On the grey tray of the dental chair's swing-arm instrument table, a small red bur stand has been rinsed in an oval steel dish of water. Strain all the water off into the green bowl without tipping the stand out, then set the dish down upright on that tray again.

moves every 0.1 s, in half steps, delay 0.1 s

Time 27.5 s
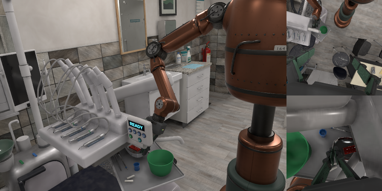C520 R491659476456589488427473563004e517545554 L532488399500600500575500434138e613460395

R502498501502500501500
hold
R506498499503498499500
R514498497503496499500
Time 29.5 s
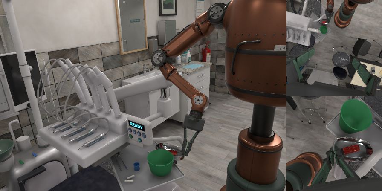C520 R544658468467589470406473522004e524556554 L532488399500600500575500434138e613460395

R566466469500490500500
R559450469500492500500
R548438467500494500500
R539430463
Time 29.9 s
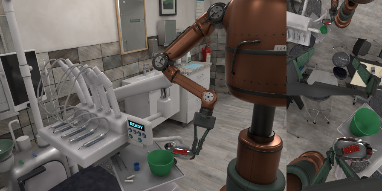C520 R556652463469590468405473516004e526560549 L532488399500600500575500434138e613460395

R525432459
R512438453501502503500
R497448443501504503500
R487458436501508503500
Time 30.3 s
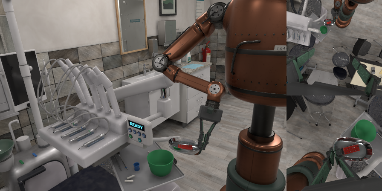C520 R560641455469590468405473516004e525561543 L532488399500600500575500434138e613460395

R472470426502510501500
R465480419499512502500
R462492420499512502500
R465498426501512503500e506512444
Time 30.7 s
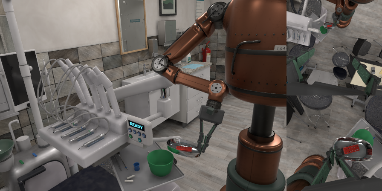C520 R555636442468590470406473522004e523561532 L532488399500600500575500434138e613460395

R471498440499512502500
R474494452497510498500
R477486463489508491500
R478476468487508484500
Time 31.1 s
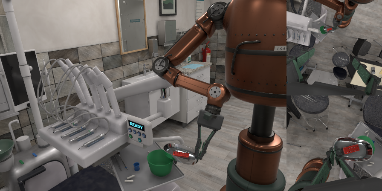C520 R549636431467590471408475529004e524563524 L532488399500600500575500434138e613460395

R479470477483508479500
R483466482481506478500
R482468491479506477500
R483466493479506477500
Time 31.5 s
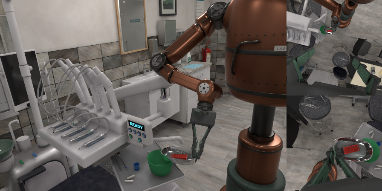C520 R546631427478590463407491535004e521559528 L532488399500600500575500434138e613460395

R484464499479506477500
R483464503478504478500
R484464506478504478500
R482466509478504478500
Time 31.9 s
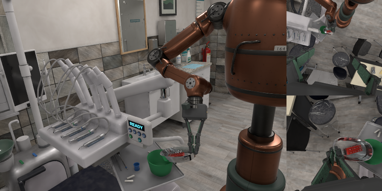C520 R542625427490587452408510538004e518553539 L532488399500600500575500434138e613460395

R481466511479504477500
R481468514479502477500
R480468516479502477500
R479470517478502478500
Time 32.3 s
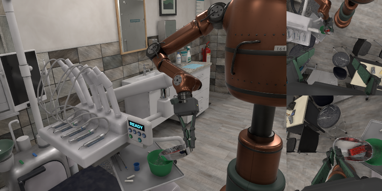C520 R539620429502580441412529537004e517547550 L532488399500600500575500434138e613460395

R478470519478502478500
R477472521478502478500
R477474521478502478500
R477476521480502479500
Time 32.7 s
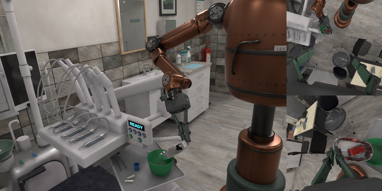C520 R535615432512570430418546533004e517539560 L532488399500600500575500434138e613460395

R477478521480502479500
R477478521482502481500
R478482522483502482500
R478484522482502483500
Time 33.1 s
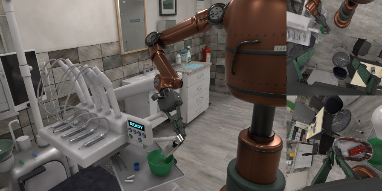C520 R531611436520559422425560527004e516532566 L532488399500600500575500434138e613460395

R479486520484500484500
R479488520484500484500
R481488518486500486500
R482490517489502488500e488472492
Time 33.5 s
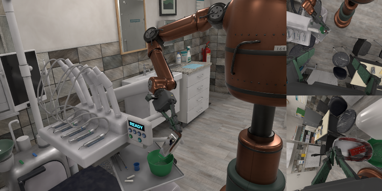C520 R527609439525548416432570520004e515526568 L532488399500600500575500434138e613460395

R486492514491502489500
R489494509
R494496506496500495500
R499498502
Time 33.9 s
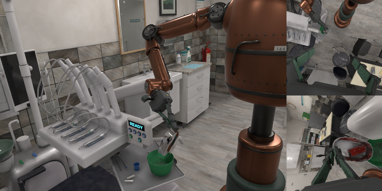C520 R524608441527542413437576517004e513522566 L532488399500600500575500434138e613460395

hold
hold
hold
hold
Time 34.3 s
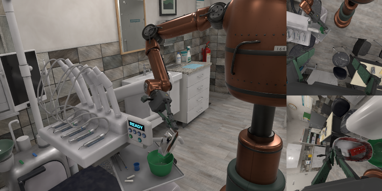C520 R524608442528541413437576516004e513521566 L532488399500600500575500434138e613460395

R503498499
hold
R503496499
hold
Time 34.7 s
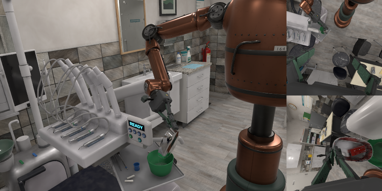C520 R524608442528541413437576516004e513521566 L532488399500600500575500434138e613460395

hold
hold
hold
hold
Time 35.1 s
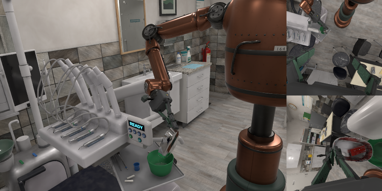C520 R524607442528541413437576516004e513521566 L532488399500600500575500434138e613460395

hold
hold
hold
hold
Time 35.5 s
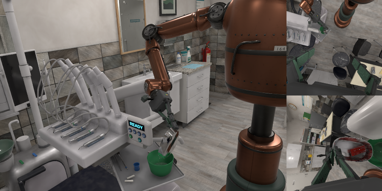C520 R524607442528541413437576516004e513521566 L532488399500600500575500434138e613460395

hold
hold
hold
hold
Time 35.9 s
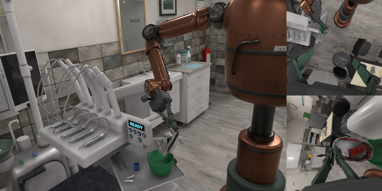C520 R524607442528541413437576516004e513521566 L532488399500600500575500434138e613460395

hold
hold
hold
hold
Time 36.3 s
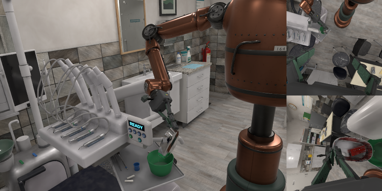C520 R524607442528541413437576516004e513521566 L532488399500600500575500434138e613460395

hold
hold
hold
hold
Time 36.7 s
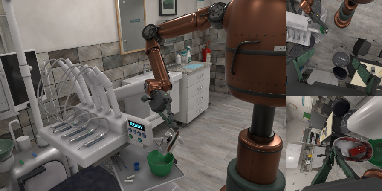C520 R524607442528541413437576516004e513521566 L532488399500600500575500434138e613460395

hold
hold
hold
hold
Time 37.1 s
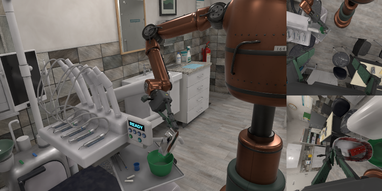C520 R524607442528541413437576516004e513521566 L532488399500600500575500434138e613460395

hold
hold
hold
hold
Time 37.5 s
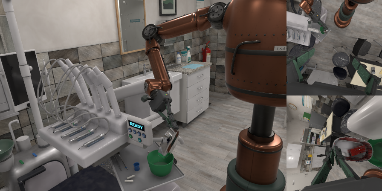C520 R524607442528541413437576516004e513521566 L532488399500600500575500434138e613460395

hold
hold
hold
hold
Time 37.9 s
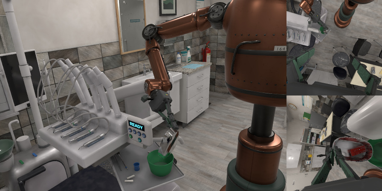C520 R524607442528541413437576516004e513521566 L532488399500600500575500434138e613460395

hold
hold
hold
hold
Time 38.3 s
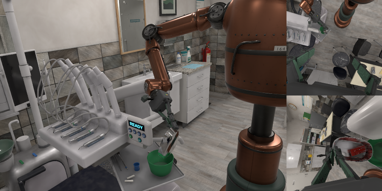C520 R524607442528541413437576516004e513521566 L532488399500600500575500434138e613460395

hold
hold
hold
hold
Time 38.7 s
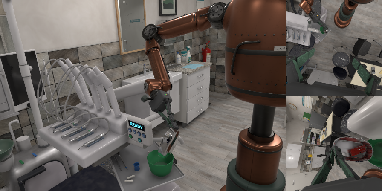C520 R524607442528541413437576516004e513521566 L532488399500600500575500434138e613460395

hold
hold
hold
hold
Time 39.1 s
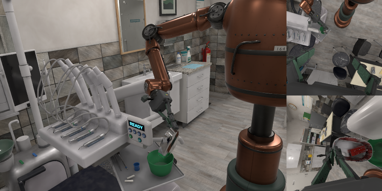C520 R524607442528541413437576516004e513521566 L532488399500600500575500434138e613460395

hold
hold
hold
R505502496502500504500
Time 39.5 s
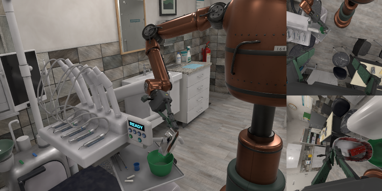C520 R524607442528541413437576516004e513521566 L532488399500600500575500434138e613460395

R511504491506500506500
R519508482513500513500
R528512476518500519500
R537516469526498527500
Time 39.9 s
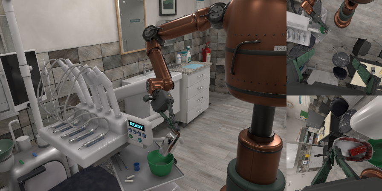C520 R526609439525547415434572520004e513523567 L532488399500600500575500434138e613460395

R541522467528498531500
R538524465531498533500
R537530467530498534500
R533532469530498534500
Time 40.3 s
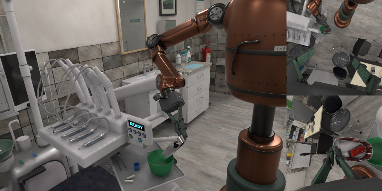C520 R533613434516565426421554530004e518535566 L532488399500600500575500434138e613460395

R533536472530498534500
R534536474530498534500
R532540478531498533500e506560415
R529542481531496533500e508556412
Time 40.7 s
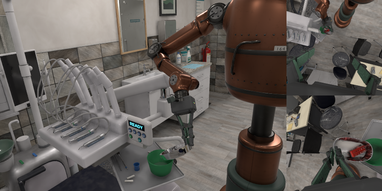C520 R539619429501580440412530537004e519547555 L532488399500600500575500434138e613460395

R526542486530494534500
R527542492532494535500
R527542499532494535500
R526544508530492534500
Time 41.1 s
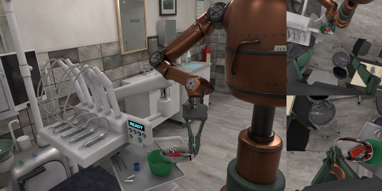C520 R544627426485588455407504538004e521557540 L532488399500600500575500434138e613460395

R527542518527490535500
R526538527525490531500
R527528535521490526500
R529514546513490516500
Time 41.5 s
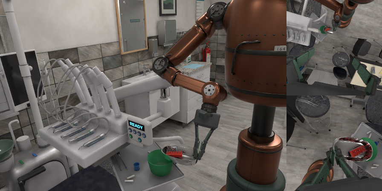C520 R548635429469590469407479531004e524563527 L532488399500600500575500434138e613460395

R535504559504490508500
R542500578502486501500
R546504593500484500500e504496577
R544516597502484501500
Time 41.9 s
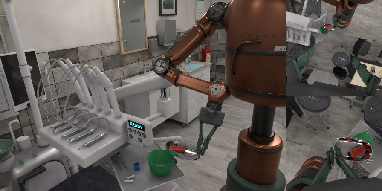C520 R555636440467589470406473523004e525564530 L532488399500600500575500434138e613460395

R534530590502488501500
R517546576502492501500
R502562566
R481574554
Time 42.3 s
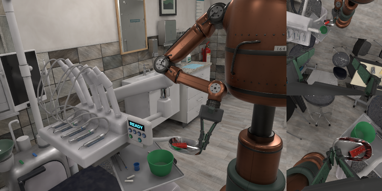C520 R560642456469589468405473516004e527563544 L532488399500600500575500434138e613460395

R463578548500502500500
R446570541500506500500
R434556538500508500500
R418534539500512500500
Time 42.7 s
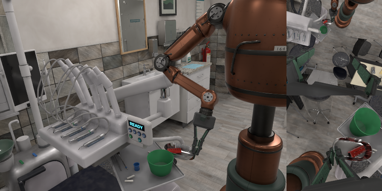C520 R553655464469589468405473518004e528562551 L532488399500600500575500434138e613460395

R407516546502514501500
R394504547501520503500
R385500543501524503500
R378498532501530503500
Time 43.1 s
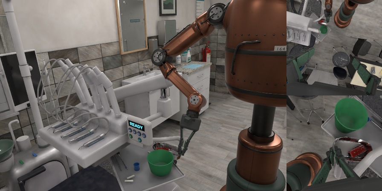C520 R536659472466590471407474527004e525555557 L532488399500600500575500434138e613460395

R374498519501532503500
R376496506501534503500
R380496499501534503500
R391496497502534501500
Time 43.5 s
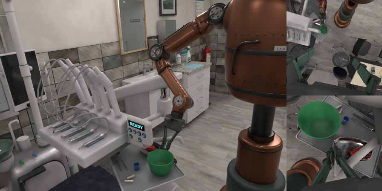C520 R514659475461590478415473545004e521548559 L532488399500600500575500434138e613460395

R405496502502532501500
R421500503502528501500
R433502503501522503500
R452510504501514503500
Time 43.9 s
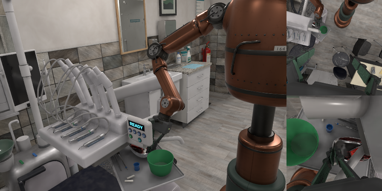C520 R497659475458590487424474560004e518547556 L532488399500600500575500434138e613460395

R469516503499506504500
R483518503
R493516503
hold
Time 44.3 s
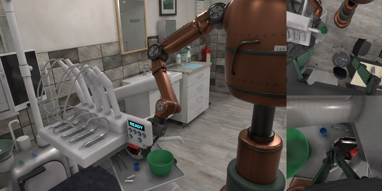C520 R491662476456589488427473563004e519548554 L532488399500600500575500434138e613460395

R500502500
hold
hold
hold
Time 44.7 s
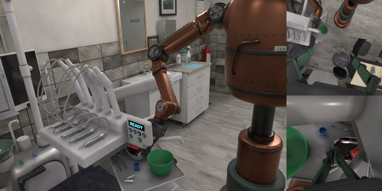C520 R491663476456589488427472563004e519549554 L532488399500600500575500434138e613460395

hold
R500500500
hold
hold
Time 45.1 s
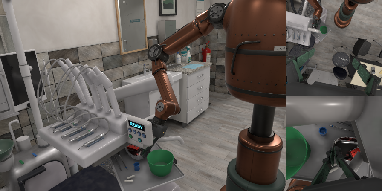C520 R491663476456589488427472563004e519549554 L532488399500600500575500434138e613460395

R500500500500500500516
hold
hold
hold
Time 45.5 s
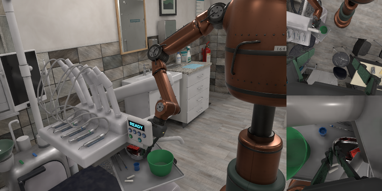C520 R491663476456589488427472563016e519549553 L532488399500600500575500434138e613460395

hold
R503494499
R506486502
R509472504
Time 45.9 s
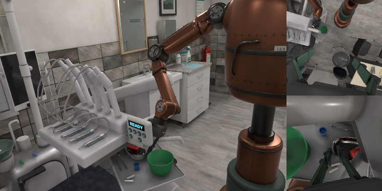C520 R491662476456589488427472563022e519549553 L532488399500600500575500434138e613460395

R512462503
R518448505
R523436506
R531424508
